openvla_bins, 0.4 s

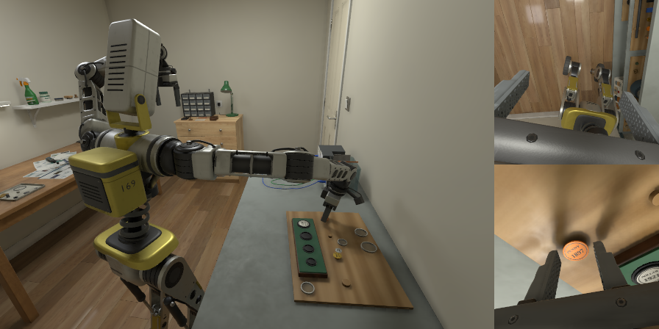R 313 203 928, -16 86 49, -51 35 -79, 41. L -359 -278 1061, 4 92 39, 88 15 -44, 110. Base. Camera 591, -4 -92 -39

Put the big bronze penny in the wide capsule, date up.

128 131 129 128 128 128 95 128 128 128 128 128 128 255 128 128 128
